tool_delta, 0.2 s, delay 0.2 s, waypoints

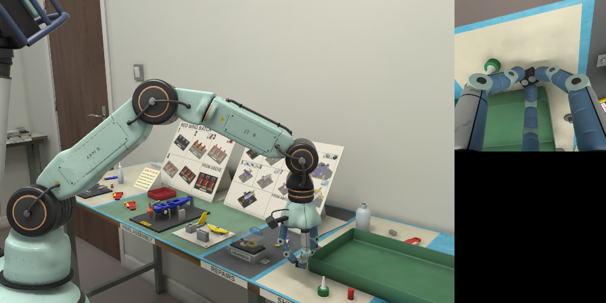R 166 454 882, 1 100 0, -8 0 100, 17, tips 0 -17 147, 13 7 146, -14 9 147. Base. Camera 518, 0 21 98, 100 2 0

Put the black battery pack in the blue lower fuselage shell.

R535554471500500485486t500507498i496497498m507493496 B500501500
